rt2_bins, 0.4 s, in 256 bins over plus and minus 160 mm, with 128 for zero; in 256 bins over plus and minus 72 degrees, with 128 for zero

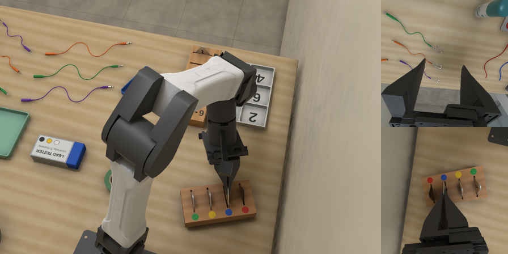R 249 -461 71, -44 -22 -87, -45 89 0, 1. L 397 296 113, -1 -2 -100, 0 100 -2, 75. Camera -87 -493 890, 47 16 -87, 32 -95 0

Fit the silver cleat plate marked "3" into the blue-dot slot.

0 127 129 119 128 128 128 255 128 128 128 128 128 128 0
